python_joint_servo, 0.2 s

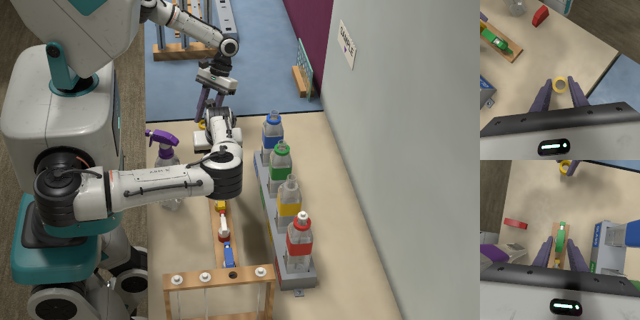R joints 86 -5 -107 83 88 -52 -2, 381 189 95, 0 37 -93, 100 1 0, 37. L joints 88 65 -121 72 122 -78 -139, 367 432 52, -33 -34 -88, -71 70 0, 41. Torso joints 347. Base. Camera 268 -1012 1241, 11 72 -68, 99 -13 2
right.servo_j([1.497, -0.095, -1.863, 1.440, 1.539, -0.902, -0.029])
right.gripper.move(0.037)
left.servo_j([1.530, 1.139, -2.117, 1.249, 2.133, -1.366, -2.427])
left.gripper.move(0.041)
torso.move(0.347)
base.move(0.000, 0.000, 0.000)

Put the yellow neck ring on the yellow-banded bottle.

right.servo_j([1.537, 0.025, -1.855, 1.581, 1.561, -0.902, -0.077])
left.servo_j([1.612, 1.158, -2.110, 1.422, 2.109, -1.353, -2.233])
left.gripper.move(0.032)
torso.move(0.348)
